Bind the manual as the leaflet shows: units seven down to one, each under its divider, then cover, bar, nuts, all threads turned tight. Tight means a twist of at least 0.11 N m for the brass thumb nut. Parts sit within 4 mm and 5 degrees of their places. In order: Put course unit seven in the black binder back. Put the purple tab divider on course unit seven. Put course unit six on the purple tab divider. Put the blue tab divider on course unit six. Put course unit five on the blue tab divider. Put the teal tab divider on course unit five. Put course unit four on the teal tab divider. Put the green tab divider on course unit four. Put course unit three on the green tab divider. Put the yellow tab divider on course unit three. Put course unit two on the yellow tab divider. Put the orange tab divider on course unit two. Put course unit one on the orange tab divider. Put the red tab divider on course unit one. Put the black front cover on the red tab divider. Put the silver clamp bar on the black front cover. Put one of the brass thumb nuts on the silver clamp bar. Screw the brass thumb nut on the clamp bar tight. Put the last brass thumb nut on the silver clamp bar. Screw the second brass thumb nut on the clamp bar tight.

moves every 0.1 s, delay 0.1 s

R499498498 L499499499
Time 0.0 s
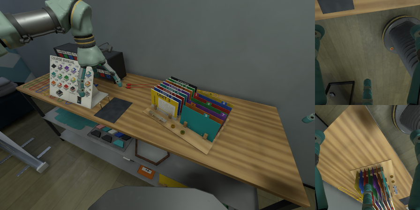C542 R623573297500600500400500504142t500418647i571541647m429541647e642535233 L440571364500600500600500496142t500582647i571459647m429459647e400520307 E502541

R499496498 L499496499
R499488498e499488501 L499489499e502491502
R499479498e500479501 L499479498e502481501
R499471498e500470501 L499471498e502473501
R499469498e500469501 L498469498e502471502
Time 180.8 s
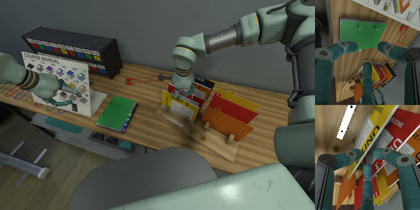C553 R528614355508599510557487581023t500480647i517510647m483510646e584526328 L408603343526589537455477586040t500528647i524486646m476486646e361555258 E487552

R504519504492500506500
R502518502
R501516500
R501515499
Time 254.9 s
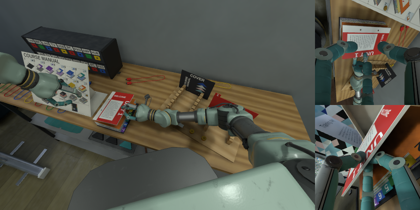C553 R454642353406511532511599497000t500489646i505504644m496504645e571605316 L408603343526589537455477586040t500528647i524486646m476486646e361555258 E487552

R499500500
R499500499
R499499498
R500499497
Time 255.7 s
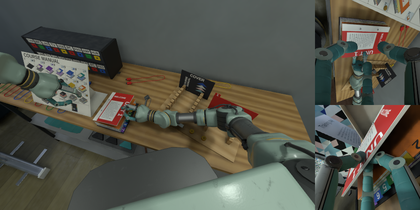C553 R454643353406512532511599497000t500489646i505504644m496504645e570606315 L408603343526589537455477586040t500528647i524486646m476486646e361555258 E487552

R502503500
R501504499
R500502499
hold
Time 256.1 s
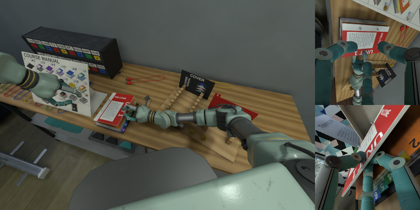C553 R454645353406512532511599497000t500489646i505504644m496504645e570606315 L408603343526589537455477586040t500528647i524486646m476486646e361555258 E487552

hold
hold
R501497499500500499500
R501496499499500497500
R500496499499500496500
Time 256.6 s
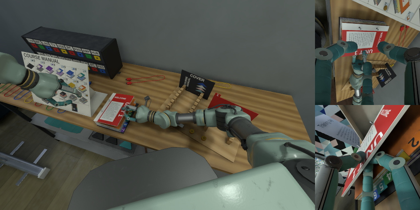C553 R454645354406512532512599497000t500489646i505504644m496504645e569606315 L408603343526589537455477586040t500528647i524486646m476486646e361555258 E487552

R500496499498500496500
hold
hold
hold
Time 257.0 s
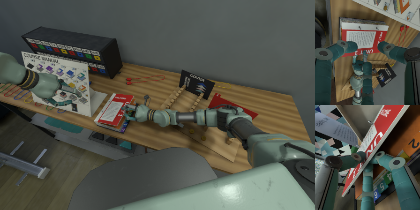C553 R454645354407517532516599495000t500489646i505504644m496504645e570607315 L408603343526589537455477586040t500528647i524486646m476486646e361555258 E487552

R501497498
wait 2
Rt500516491i481489486m519488485
R502497498t500499500i499500500m501500500
Rt500499500i501501500m499501500
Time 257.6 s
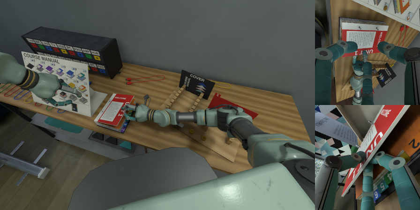C553 R454644354407517532516599495000t500489646i505504644m496504646e571607315 L408603343526589537455477586040t500528647i524486646m476486646e361555258 E487552

R503497497t500498500i502501500m498501500
R503497497t500497499i503501499m498501499
R504497497t500494499i506503500m492504499
R508496496t500493500i507503501m490504500
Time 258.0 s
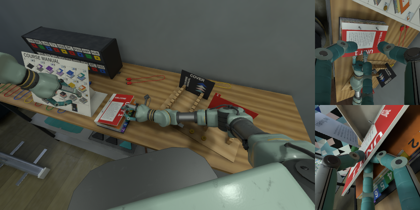C553 R454644354407517532516599495006t500486646i508506645m493506646e571607314 L408603343526589537455477586040t500528647i524486646m476486646e361555258 E487552

R512495495t500497501i507503502m489504501
R517495493i506502502m494502501
R520494493i505501501m499500500
R522493491
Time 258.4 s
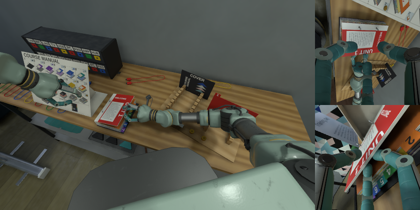C553 R457644353407517532516599495023t500480646i515510647m483510647e574606314 L408603343526589537455477586040t500528647i524486646m476486646e361555258 E487552

R523492492m501499500
R523487491i499499500
R523482492500499499500
R522474495501499498500
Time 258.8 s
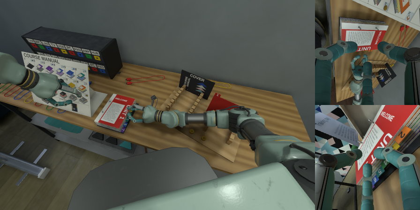C553 R464642351407517532516599495023t500481647i518510647m483510647e581605312 L408603343526589537455477586040t500528647i524486646m476486646e361555258 E487552

R522466500502497496500
R527459509503495492500
R534455518504492487500
R544454525506489481500
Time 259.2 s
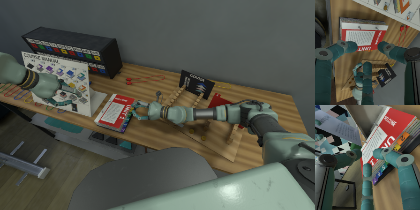C553 R471633351407520530520598497022t500481647i517509647m483510647e590596315 L408603343526589537455477586040t500528647i524486646m476486646e361555258 E487552

R552456527507486477500
R559460525508484475500
R563464521509484473500
R565467517509483473500
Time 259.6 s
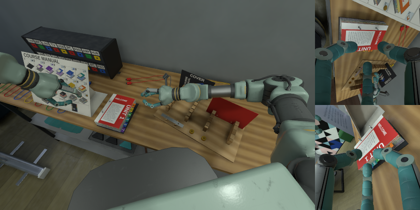C553 R486621358410539520541591507022t500481647i517509647m483510647e600572319 L408603343526589537455477586040t500528647i524486646m476486646e361555258 E487552

R566471513509483472500
R567475510508483472500
R567478507509484472500
R567481503509484472500
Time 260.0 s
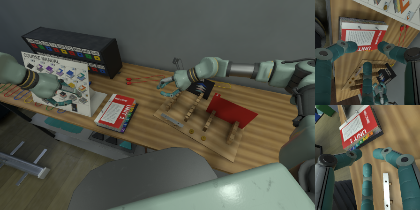C553 R507612363423563510563573526022t500481647i517509647m483510647e608557317 L408603343526589537455477586040t500528647i524486646m476486646e361555258 E487552

R568484500509484471500
R569486497508483471500
R570489495508483471500e509467489
R570492492508483471500e512473486
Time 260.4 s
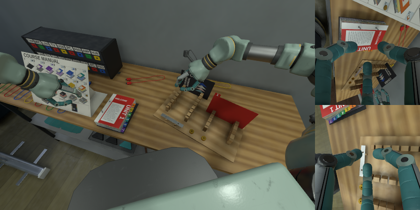C553 R529607364444583505576548544022t500481647i517509647m483510647e613546313 L408603343526589537455477586040t500528647i524486646m476486646e361555258 E487552

R570495489509483472500e513477484
R571498485509483472500e515481481
R571501482509484472500e517486478
R571506478509484472500
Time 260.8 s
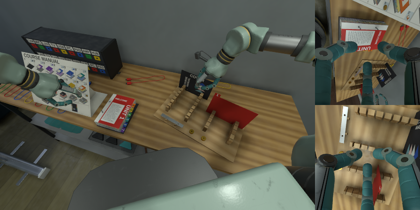C553 R553606361470595506576520562022t500481647i517509647m483510647e618539307 L408603343526589537455477586040t500528647i524486646m476486646e361555258 E487552

R569509474508485473500
R564514470507486475500e524510469
R558515470507487478500e523514468
R546514473505490483500e519516473
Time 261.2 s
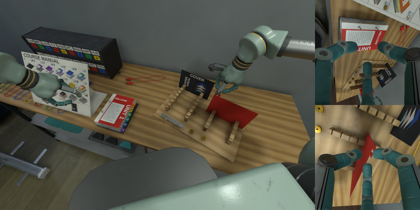C553 R575608354497599513566492574022t500481647i517509647m483510647e626537297 L408603343526589537455477586040t500528647i524486646m476486646e361555258 E487552

R533510480504493487500
R519506487502496492500
hold
hold
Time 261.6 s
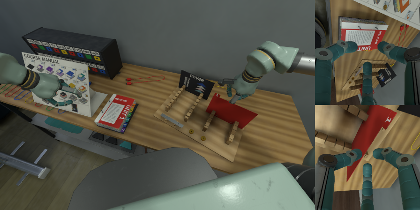C553 R588613348512598518557478580022t500481647i517509647m483510647e631543289 L408603344526589537455477586040t500528647i524486646m476486646e361555259 E487552

hold
hold
hold
R501500500498500502500
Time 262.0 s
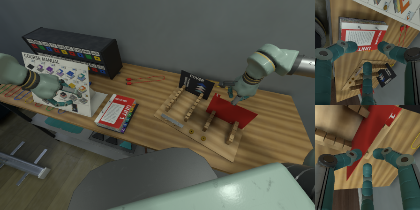C553 R589614347513597518556477580022t500481647i517509647m483510647e632543288 L408604343526589537455477586040t500528647i524486646m476486646e361555258 E487552

R502503502495500504500
R504508505490501507500
R506512507487501509500
R506516507487501509500e493505513
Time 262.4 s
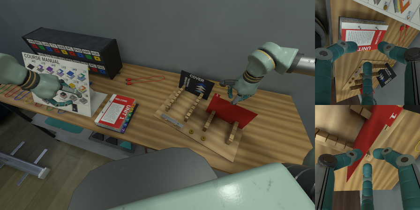C553 R590615348509599512557485581022t500481647i517509647m483510647e631543289 L408604344526589537455477586040t500528647i524486646m476486646e361555259 E487552

R505518506489501508500
R503519503493500505500
R501518501
R500517499
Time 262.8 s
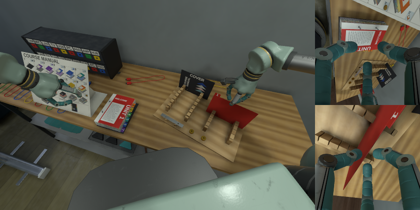C553 R591621350501600500558500581022t500481647i517509647m483510647e629544292 L408603343526589537455477586040t500528647i524486646m476486646e361555258 E487552

R500516498
R500512498
R500509499
hold
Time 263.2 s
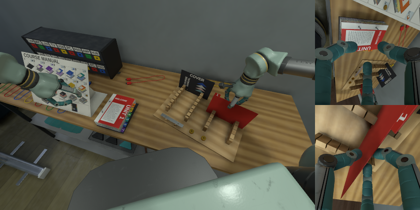C553 R591626349500600499558500581022t500481647i517509647m483510647e629545293 L408603343526589537455477586040t500528647i524486646m476486646e361555258 E487552

R500502499
hold
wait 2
Rt500505500i495498500m504498500
hold
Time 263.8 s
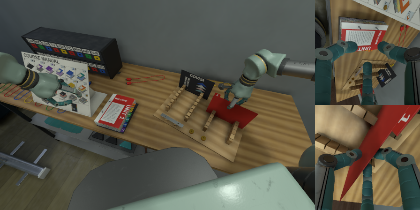C553 R591627350500600500558500581022t500481647i517509647m483510647e628546294 L408603343526589537455477586040t500528647i524486646m476486646e361555258 E487552

Rt500505500i495497500m504498500
Rt500505500i495497500m505497500
Rt500505500i495497500
Rt500505500i495497500m505497500
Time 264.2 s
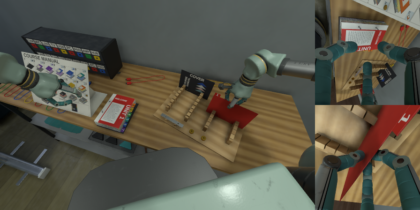C553 R591627350500600500558500581011t500487647i512507647m488507647e628546294 L408603343526589537455477586040t500528647i524486646m476486646e361555258 E487552

Rt500505500i494497500m505497500
Rt500500499i498499499m505497500
Rt500500499m505497499
Rt500513493i484490489m515491490
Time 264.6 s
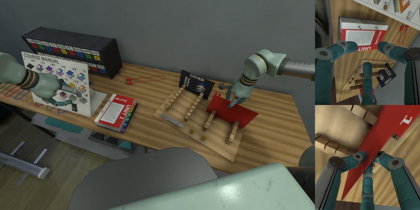C553 R591627350500600500558500581003t500490647i507505648m492505648e628546294 L408603343526589537455477586040t500528647i524486646m476486646e361555258 E487552

Rt500525485i471483476m527484476
Rt500532477i463479463m534480463
hold
Rm533480465
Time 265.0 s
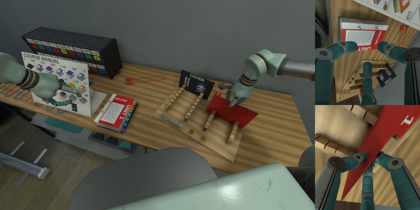C553 R591627350500600500558500581000t500492646i505504646m495504646e628546294 L408603343526589537455477586040t500528647i524486646m476486646e361555258 E487552

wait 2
R500494499
R500489499
R500480499
R499472498
R496463499500501501500
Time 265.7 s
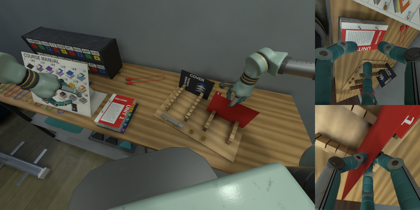C553 R591626350500600500558500581000t500493646i505504646m495504646e629545293 L408603343526589537455477586040t500528647i524486646m476486646e361555258 E487552

R492457499499502502500
R480456500498505506500
R466459501496508510500
R448468502494512516500
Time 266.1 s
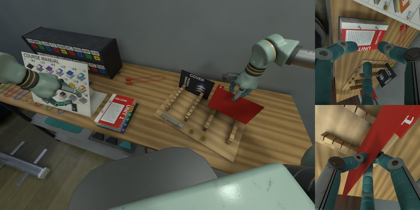C553 R589613350498600499560502580000t500493646i505504646m495504646e629543292 L408603343526589537455477586040t500528647i524486646m476486646e361555258 E487552

R435477503493515520500e484492523
R426486502492517523500
R423492502492518524500
R422498502492518524500
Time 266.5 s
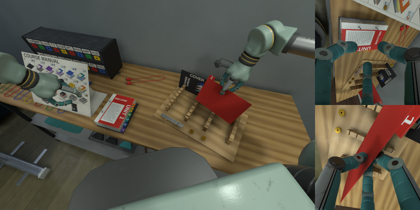C553 R571605351479598494569519570000t500493646i505504646m495504646e625540298 L408603343526589537455477586040t500528647i524486646m476486646e361555258 E487552

R422501502492518524500
R421505502492518525500
R421507502492519525500
R421510502492519525500e481524522
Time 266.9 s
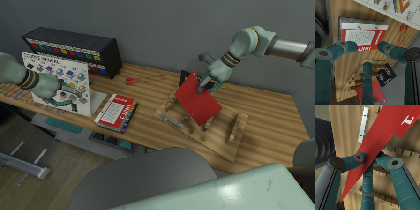C553 R545605352453588493573543554000t500493646i505504646m495504646e620544305 L408603343526589537455477586040t500528647i524486646m476486646e361555258 E487552

R421512502492519525500e480526521
R422514502492519525500
R422516501492519525500
R422518501492519524500
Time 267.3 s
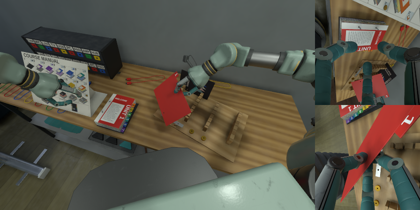C553 R519608353431572497567566534000t500493646i505504646m495504646e614551312 L408603343526589537455477586040t500528647i524486646m476486646e361555258 E487552

R422520501493518524500
R423523501493518524500
R424525500493518524500
R425528500493518524500
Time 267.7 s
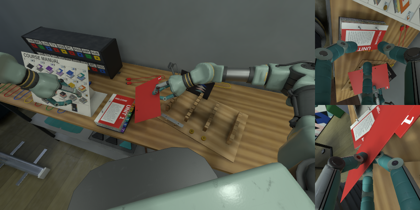C553 R494613355415553507553583516000t500493646i505504646m495504646e604563319 L408603343526589537455477586040t500528647i524486646m476486646e361555258 E487552

R426531499493518523500e440542520
R431534499494516521500e439551512
R438536499494515519500e443561500
R453536499496512515500
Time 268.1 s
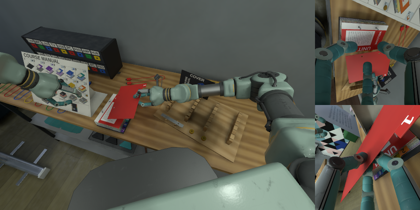C553 R470623356407531520532595500000t500493646i505504646m495504646e588577325 L408603343526589537455477586040t500528647i524486646m476486646e361555258 E487552

R467532499497509511500
R482525499
R492517498
R498510498
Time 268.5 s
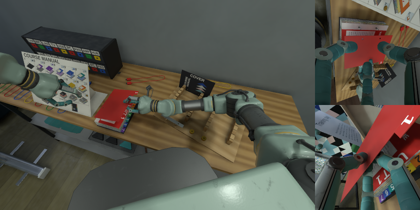C553 R458633357406519529518598493000t500493646i505504646m495504646e576595321 L408603343526589537455477586040t500528647i524486646m476486646e361555258 E487552

R500504498
R501500499
hold
hold
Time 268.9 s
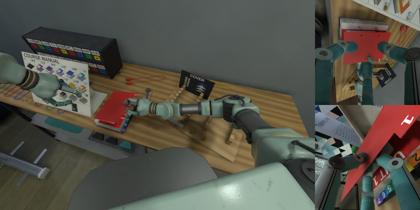C553 R457636357406519530517598493000t500493646i505504646m495504646e574598320 L408603343526589537455477586040t500528647i524486646m476486646e361555258 E487552

hold
R497500499
R494503500
R490505501501500499500
R490506502
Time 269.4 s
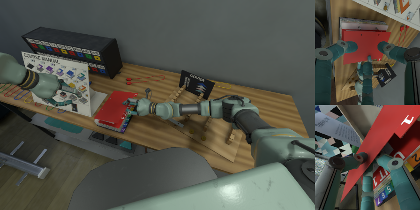C553 R456637357406519530517598493000t500493646i505504646m495504646e573599320 L408603343526589537455477586040t500528647i524486646m476486646e361555258 E487552

R493506501
R497505500
R500504499
R501501500
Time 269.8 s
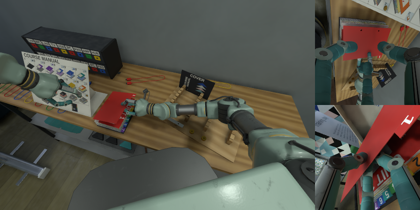C553 R454639358407520530519598494000t500493646i505504646m495504646e570600320 L408603343526589537455477586040t500528647i524486646m476486646e361555258 E487552

R500500500
R499499499
hold
R499499496
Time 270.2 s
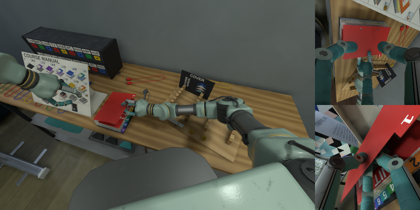C553 R453640358407520530519598494000t500493646i505504646m495504646e569600320 L408603343526589537455477586040t500528647i524486646m476486646e361555258 E487552

R500499496
R501500496
R502500497
hold
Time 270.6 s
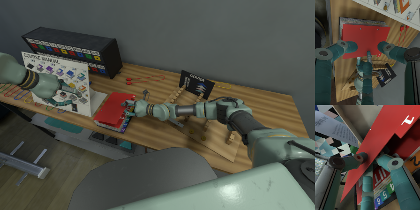C553 R453641358407519530518598494000t500493646i505504646m495504646e569601320 L408603343526589537455477586040t500528647i524486646m476486646e361555258 E487552

R502501499
R501501499
R500501499500499500500
hold
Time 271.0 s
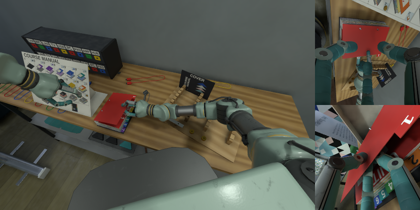C553 R453642358407520530519598494000t500493646i505504646m495504646e569600320 L408603343526589537455477586040t500528647i524486646m476486646e361555258 E487552

hold
hold
hold
hold
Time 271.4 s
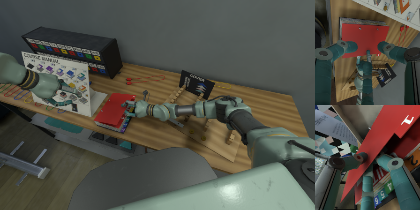C553 R453642358406520529519598494000t500493646i505504646m495504646e568599320 L408603343526589537455477586040t500528647i524486646m476486646e361555258 E487552

hold
hold
hold
R502497498
hold
hold
R501498498
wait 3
R501498498500500499500
R501499499499501497500e499500500
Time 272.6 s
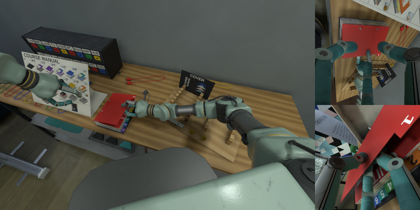C553 R453642358406520529519598494000t500493646i505504646m495504646e569599320 L408603343526589537455477586040t500528647i524486646m476486646e361555258 E487552

R501499498499501495500e500498501
R501499498498500494500
R500499497498500493500e496486510
R500500497498499493500
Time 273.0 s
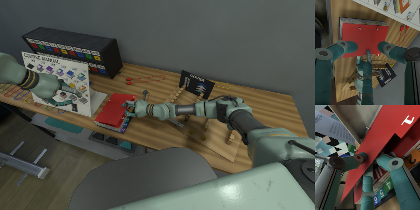C553 R453643358408524530523597493000t500493646i505504646m495504646e569599321 L408603343526589537455477586040t500528647i524486646m476486646e361555258 E487552

R500500497498500493500
R502500498498500494500
R502499499498500495500
hold
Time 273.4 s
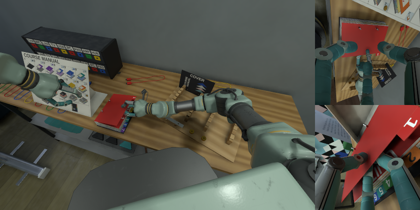C553 R453644358409531529530595491000t500493645i505504646m495504646e567592325 L408603343526589537455477586040t500528647i524486646m476486646e361555258 E487552

hold
R502499499500500499500
hold
hold
